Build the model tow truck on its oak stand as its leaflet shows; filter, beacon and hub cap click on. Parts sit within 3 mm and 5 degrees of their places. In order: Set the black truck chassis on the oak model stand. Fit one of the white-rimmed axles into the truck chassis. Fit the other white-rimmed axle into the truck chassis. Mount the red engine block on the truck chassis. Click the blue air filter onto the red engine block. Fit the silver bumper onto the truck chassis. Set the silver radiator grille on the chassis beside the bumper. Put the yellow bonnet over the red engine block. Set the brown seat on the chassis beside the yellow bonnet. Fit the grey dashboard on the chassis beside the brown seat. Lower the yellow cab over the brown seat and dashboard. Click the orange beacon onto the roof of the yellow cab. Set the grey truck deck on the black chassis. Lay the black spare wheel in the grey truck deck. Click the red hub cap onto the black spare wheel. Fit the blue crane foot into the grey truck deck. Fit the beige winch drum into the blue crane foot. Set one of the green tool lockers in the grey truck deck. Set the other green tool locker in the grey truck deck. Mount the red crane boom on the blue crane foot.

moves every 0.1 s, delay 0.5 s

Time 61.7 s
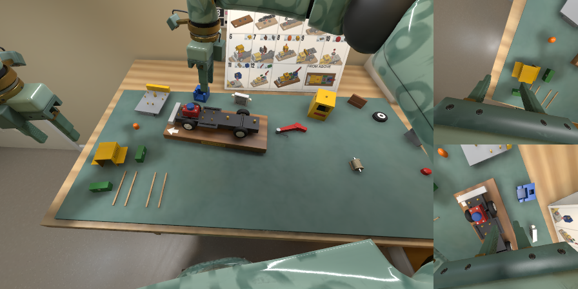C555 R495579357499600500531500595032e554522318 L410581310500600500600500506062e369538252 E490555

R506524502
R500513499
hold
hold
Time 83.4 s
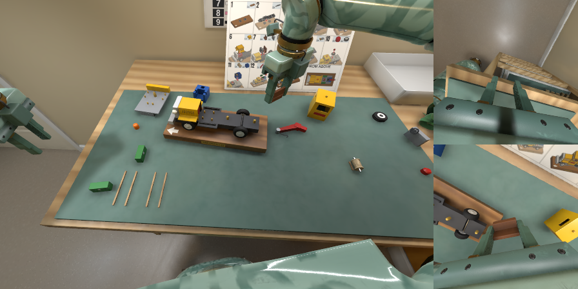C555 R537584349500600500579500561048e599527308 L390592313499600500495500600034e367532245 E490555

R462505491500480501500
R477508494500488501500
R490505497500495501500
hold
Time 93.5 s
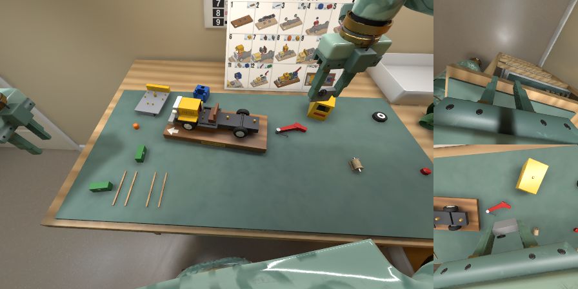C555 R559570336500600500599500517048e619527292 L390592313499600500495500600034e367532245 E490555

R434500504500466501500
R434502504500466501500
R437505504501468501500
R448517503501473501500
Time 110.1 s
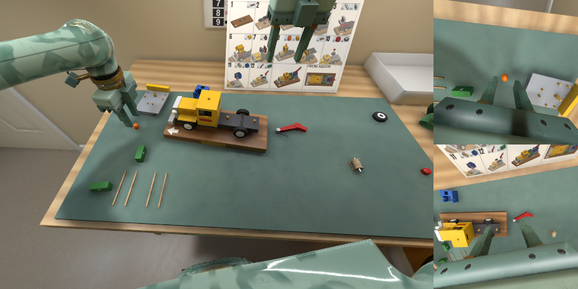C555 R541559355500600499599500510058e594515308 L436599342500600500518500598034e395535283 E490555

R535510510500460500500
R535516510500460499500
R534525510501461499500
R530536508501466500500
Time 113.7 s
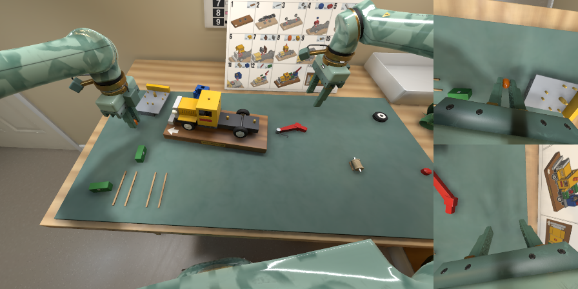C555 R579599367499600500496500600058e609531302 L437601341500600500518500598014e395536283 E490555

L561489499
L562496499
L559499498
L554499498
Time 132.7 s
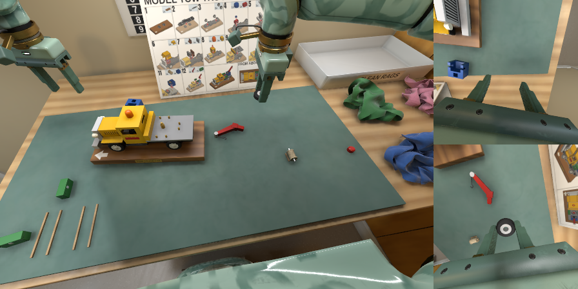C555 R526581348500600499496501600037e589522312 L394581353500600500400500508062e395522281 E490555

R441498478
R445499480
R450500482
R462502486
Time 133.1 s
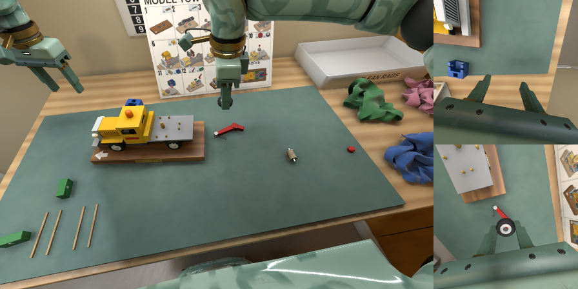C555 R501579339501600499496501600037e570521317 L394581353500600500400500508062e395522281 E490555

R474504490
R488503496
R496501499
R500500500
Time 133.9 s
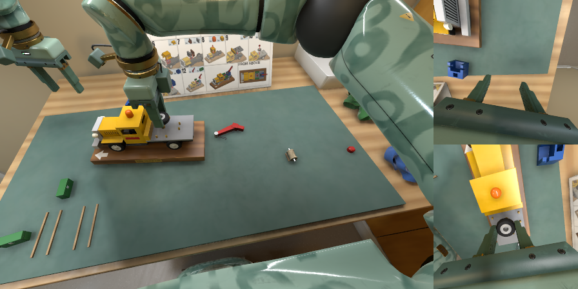C555 R465580325500600499496501600037e536522314 L394581353500600500400500508062e395522281 E490555

R502499500
hold
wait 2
R499501500
R498502500501499500500
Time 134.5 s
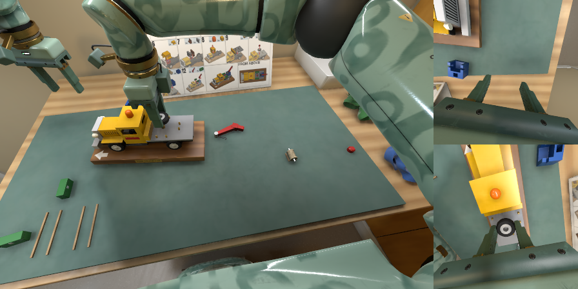C555 R465580325500600499496501600037e536522315 L394581353500600500400500508062e395522281 E490555

R498503500
R498504500
R499504500
R500504500
R500504500
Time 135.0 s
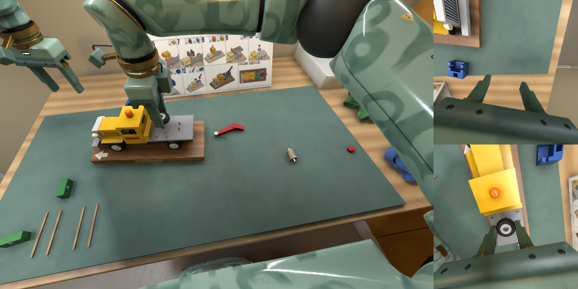C555 R465580325500600499496501600037e537522315 L394581353500600500400500508062e395522281 E490555

R500505499
R500505499
R501504499
R501504500
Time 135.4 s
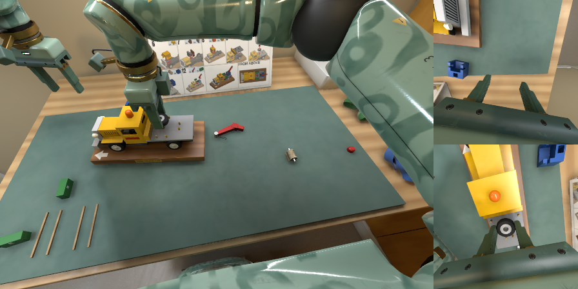C555 R464582325500600500495500600037e536523314 L394581353500600500400500508062e395522281 E490555

R500505500
R500505500
R500504499
R500503499
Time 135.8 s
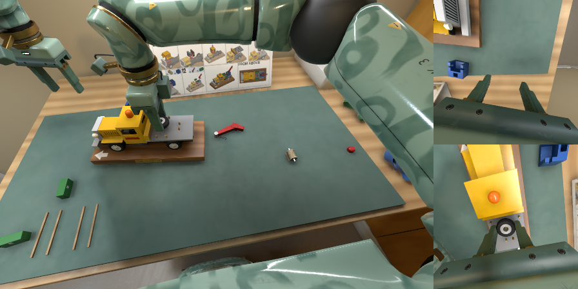C555 R464584325500600500495500600037e536524315 L394581353500600500400500508062e395522281 E490555

hold
hold
R501499500
hold
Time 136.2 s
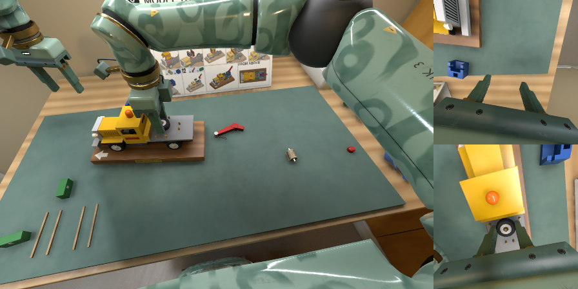C555 R464587326500600500495500600037e535526315 L394581353500600500400500508062e395522281 E490555

hold
hold
hold
R500500499500500500514
R500500499500500500505
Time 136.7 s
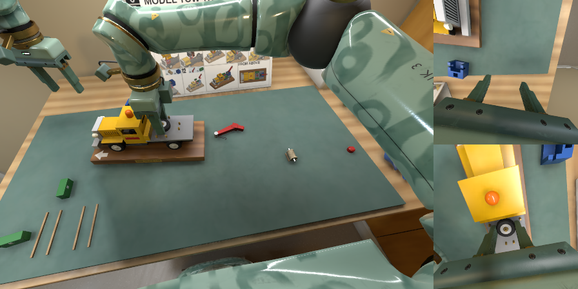C555 R464587325500600500495500600037e536526315 L394581353500600500400500508062e395522281 E490555

R501499500
R501488500
R503475499
R521472498
R544479497500501500494
R559489497
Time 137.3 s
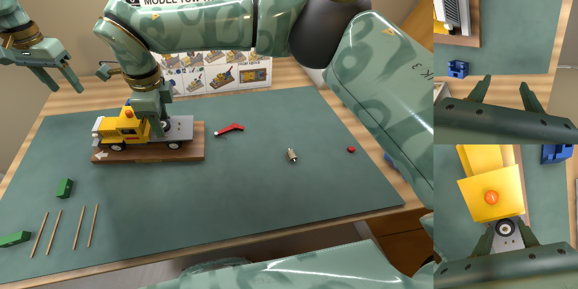C555 R464587326500600500495500600046e536526315 L394581353500600500400500508062e395522281 E490555

R563496497
R563499496
R563499496
R564500496
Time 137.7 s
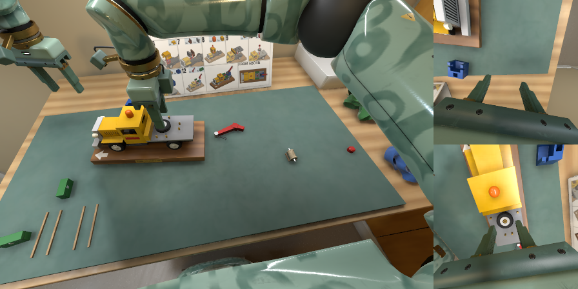C555 R468580325500600500495500600042e540521315 L394581353500600500400500508062e395522281 E490555

R564500496
R564500495
R563500495
R563500496
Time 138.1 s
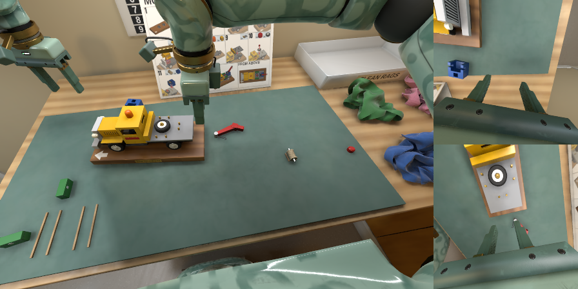C555 R493577325499600501496499600036e565518317 L394581353500600500400500508062e395522281 E490555

R564500496
R564500496
R564500496
R564500496499501499500
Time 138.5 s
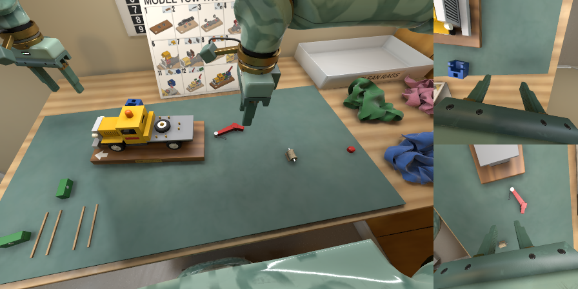C555 R520576323499600501496499600036e591518310 L394581353500600500400500508062e395522281 E490555

R564500496
R564500496
R563502495
R560511496
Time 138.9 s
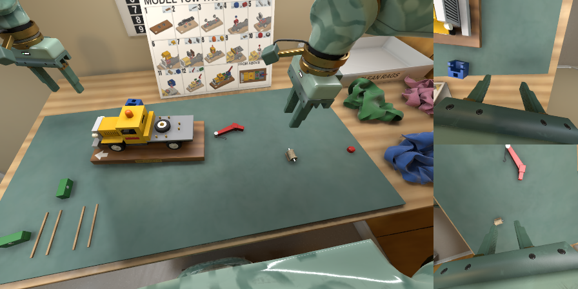C555 R546577322499600501496499600036e614521296 L394581353500600500400500508062e395522281 E490555

R555523496
R537537497
R518547498
R505543499
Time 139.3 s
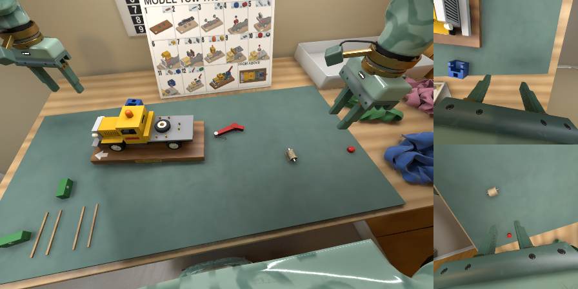C555 R573576321499600500497500600036e630528276 L394581353500600500400500508062e395522281 E490555

R501533499
R501518499
R501506499
hold
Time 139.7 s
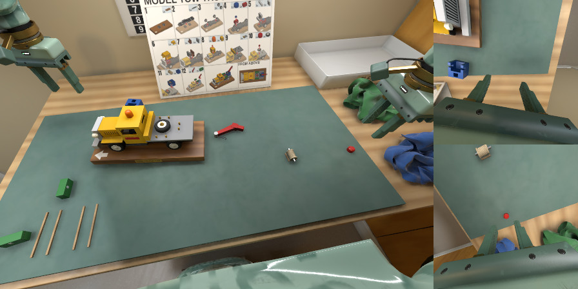C555 R594585320498600500497500600036e635537261 L394581353500600500400500508062e394522281 E490555

hold
hold
hold
R499500500
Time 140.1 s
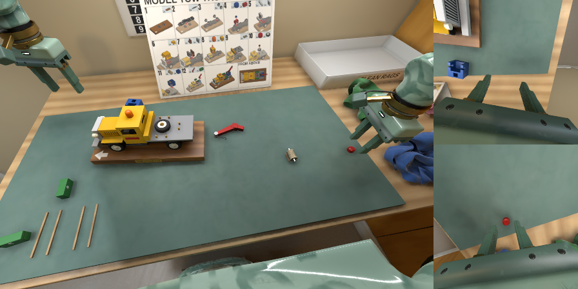C555 R595600320499600500497500600036e636538260 L394581353500600500400500508062e395522281 E490555

hold
R499500499
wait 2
R500507500
R500514501
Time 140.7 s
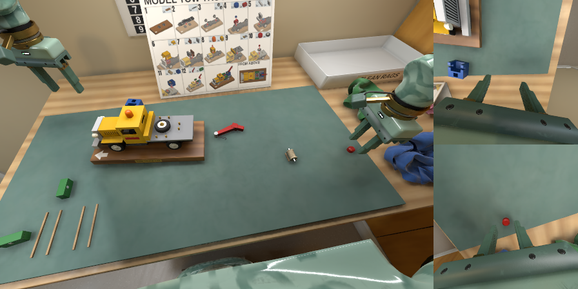C555 R595600320499600500497500600036e636538260 L394581353500600500400500508062e395522281 E490555

R500514501
R500510500
R500505499500499500500
hold
R500500500
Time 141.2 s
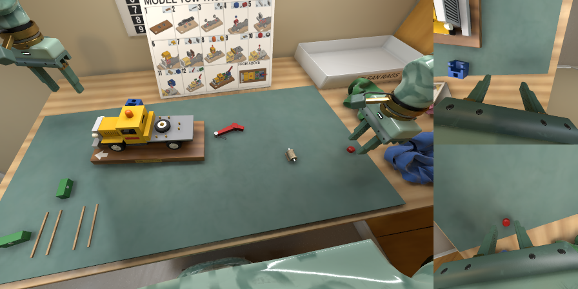C555 R595601320499600500497500600036e636538261 L394581353500600500400500508062e395522281 E490555

R500500500500500500464
hold
hold
hold
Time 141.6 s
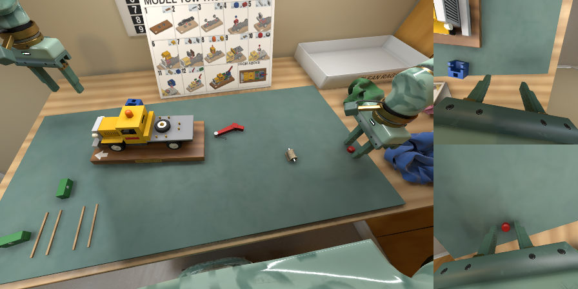C555 R595606320499600500496500600036e635538262 L394581353500600500400500508062e395522281 E490555

hold
hold
R495486500
R488473500
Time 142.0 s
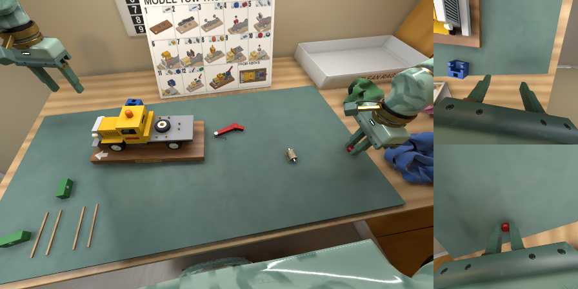C555 R595606321499600499496501600017e635538262 L394581353500600500400500508062e395522281 E490555

R473466501
R459466502
R449471503e486479538
R444477503e480475543
R442482502
R440486502
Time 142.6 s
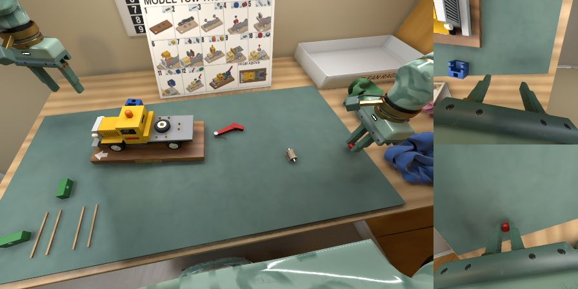C555 R593600321499600500496500600017e635537262 L394581353500600500400500508062e394522281 E490555

R439489503
R439490503
R439492502
R439494502
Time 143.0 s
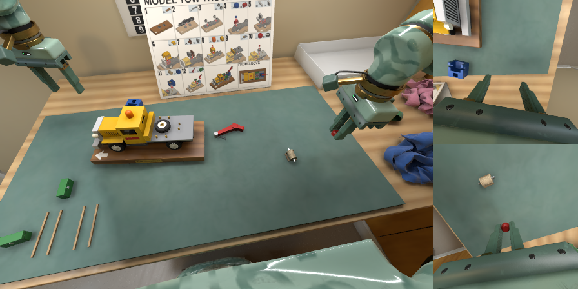C555 R573588322501600499496501600017e629530277 L394581353500600500400500508062e395522281 E490555

R438495502e449492533
R438496503e445493529
R438496503
R439497503
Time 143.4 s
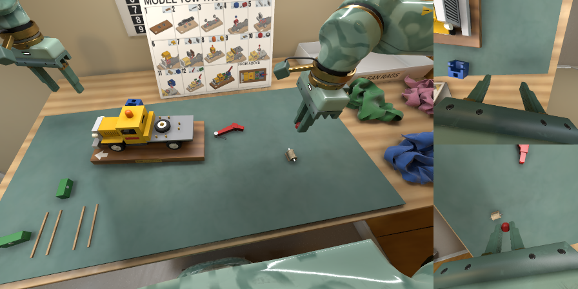C555 R548583322501600499496501600017e614522296 L394581353500600500400500508062e395522281 E490555

R439498503
R439499502
R439499503501500501500
R439499503
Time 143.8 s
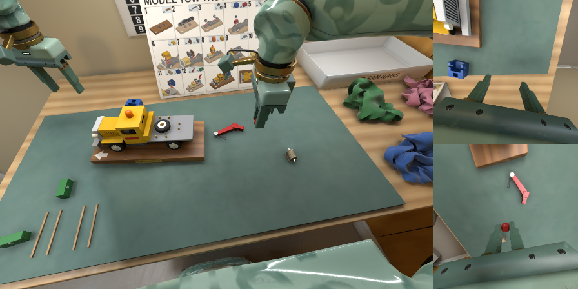C555 R522581323501600499496501600017e592518310 L394581353500600500400500508062e395522281 E490555

R443500503
R448501503
R460503502
R473504502
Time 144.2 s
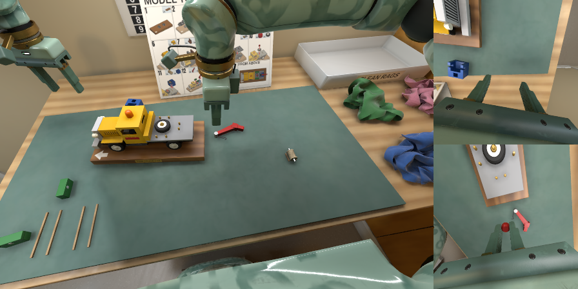C555 R496580324501600499496501600017e567518317 L394581353500600500400500508062e395522281 E490555

R487503502
hold
R500500501
R500500500
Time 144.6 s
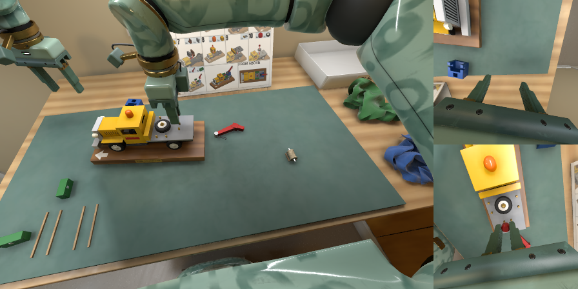C555 R472580325501600499496501600017e543519316 L394581353500600500400500508062e395522281 E490555

hold
R501502500
R501504500500499499500
R501505500
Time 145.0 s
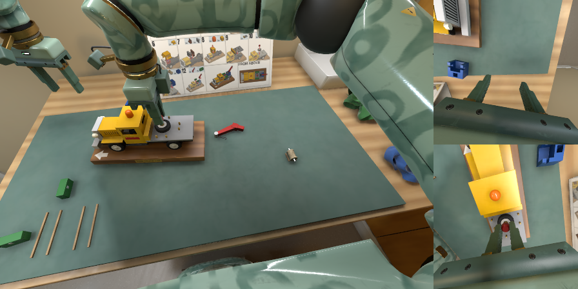C555 R464581325500600499496501600017e536520314 L394581353500600500400500508062e395522281 E490555

R500505499
R500505499
R500505499
R500505500
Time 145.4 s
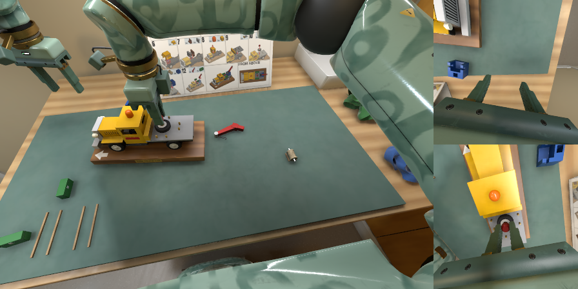C555 R465582326500600499496501600017e536520314 L394581353500600500400500508062e395522281 E490555

R500505500
hold
hold
R500501500
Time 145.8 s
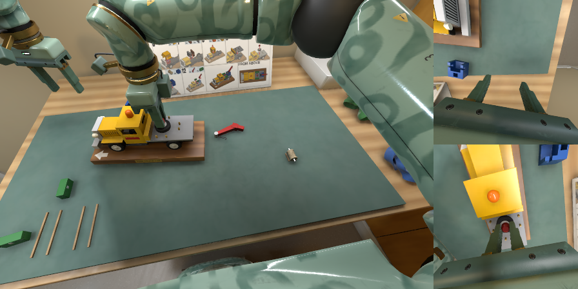C555 R465584325501600499495501600017e535522314 L394581353500600500400500508062e395522281 E490555

R500500500
R500499500
hold
hold
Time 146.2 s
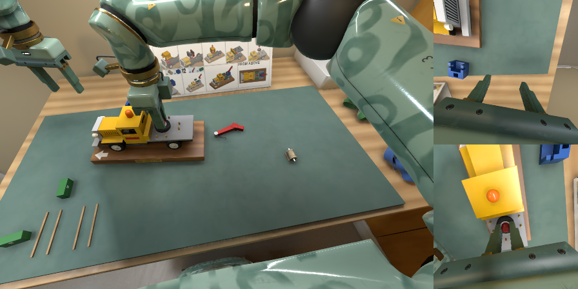C555 R465585326501600499495501600017e535522314 L394581353500600500400500508062e394522281 E490555

R500499500501500500514
R500499500500500500510
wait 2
R501492498501501500500 L507499500
R503478498501503500500 L518499502
R513472498500513500500 L533500505
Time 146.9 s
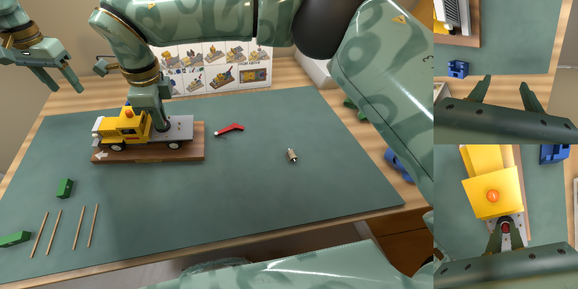C555 R465585326501600500495501600022e535522314 L394581353500600500400500508062e395522281 E490555

R529477496500527501500 L545501508
R540487495500538500517 L552505509
R544494494499542500500 L553508509
R543498493499542500500 L548514508e525502513
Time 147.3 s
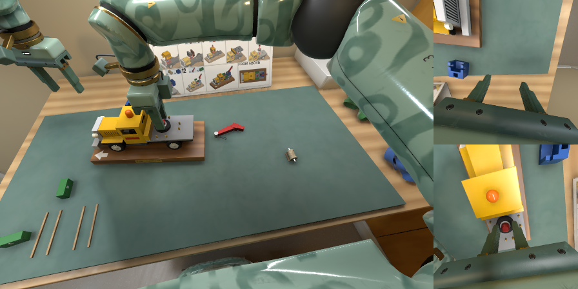C555 R465584325501600500495501600027e535522314 L395581353500600500400500508062e395522281 E490555

R543500493500542499500 L540521506
R544500493500542499500 L529525504
R544500494499542500500e542511499 L516524502
R543500494499543500500 L506516501
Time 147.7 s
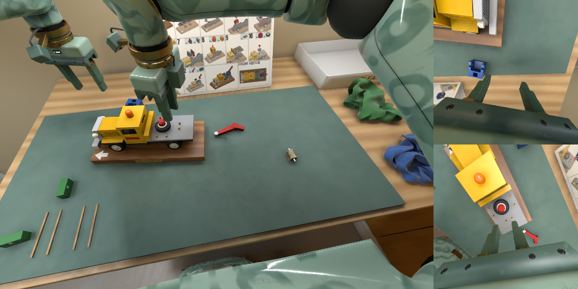C555 R475575324500600500530500595039e546516316 L412582357499600499400499508062e401521286 E490555

R543500493499543499500
R544500493500542499500 L500501499
R544500493500542499500
R544501493499542499500
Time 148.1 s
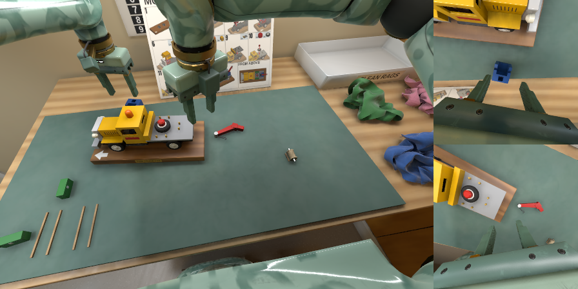C555 R493574322500600500580500560044e565517317 L429591360499600499400499508062e411524291 E490555

R544502494499542499500
R543504494499542499500
R543506493500542499500
R544510493500542499500
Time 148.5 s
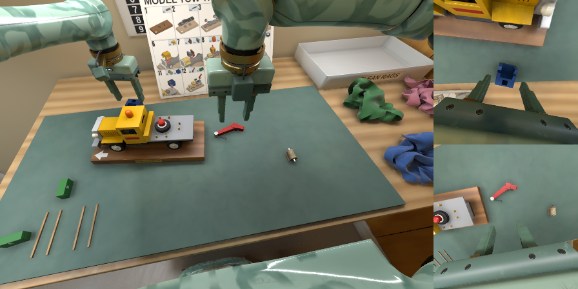C555 R512574320500600500600500502044e584522314 L431595360500600500400500508062e412527292 E490555

R544515493499542500500
R538525495499536500500
R527539496500526499500
R515542497500515499500
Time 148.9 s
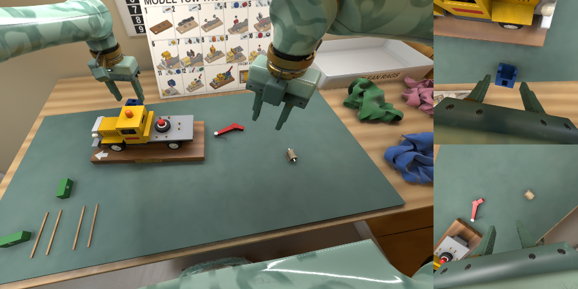C555 R530575317500600500583500444044e601526307 L431595360500600500400500508062e411527292 E490555

R506534498
R501521499
R500509499
hold
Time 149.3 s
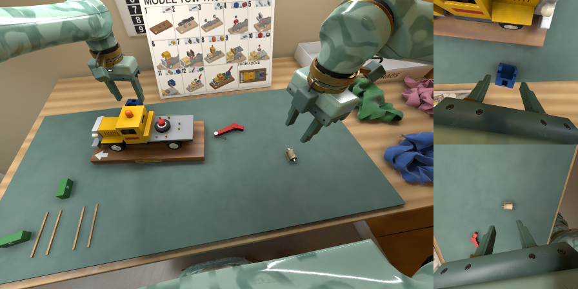C555 R547582315499600499537500407044e617533295 L431595360500600500400500508062e411527292 E490555

hold
hold
hold
hold
